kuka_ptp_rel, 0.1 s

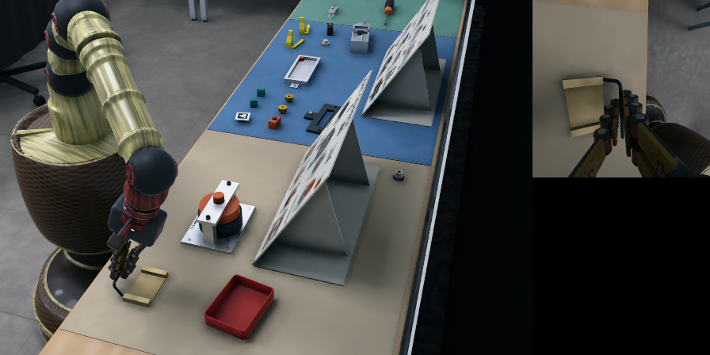R joints 33 43 6 64 -15 82 -132, 562 -428 47, -35 -8 -93, -91 -21 36, 4. Torso joints 23. Base. Camera 1273 -1043 933, -42 68 -60, 86 51 -2

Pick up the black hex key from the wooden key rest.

PTP_REL {A1 0.77, A2 -1.69, A3 0.55, A4 1.67, A5 2.03, A6 -2.90, A7 -1.05}
GRIP(0.2)
